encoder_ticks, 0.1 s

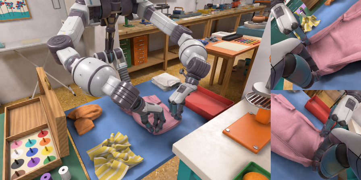R joints 91 39 -78 57 114 -63 -85, 865 -263 39, 14 1 -99, 4 100 2, 0, tips 21 54 151, 29 71 155, 6 66 152. L joints 88 12 -72 55 90 -58 -59, 864 -101 36, 13 1 -99, -3 100 0, 0, tips 22 -53 151, 25 -72 155, 6 -65 153. Torso joints 484. Base. Camera 1302 -621 585, -73 46 -51, 55 83 -5
3079,2487,1162,2697,3345,1331,1081,0,21,54,151,29,71,155,6,66,152,3052,2179,1228,2670,3071,1390,1379,0,22,-53,151,25,-72,155,6,-65,153,484,0,0,2048

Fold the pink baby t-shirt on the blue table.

3080,2478,1163,2678,3347,1321,1076,0,25,80,138,29,47,144,7,59,149,3053,2172,1231,2652,3078,1383,1368,0,26,-82,137,29,-47,145,7,-58,149,484,0,0,2048
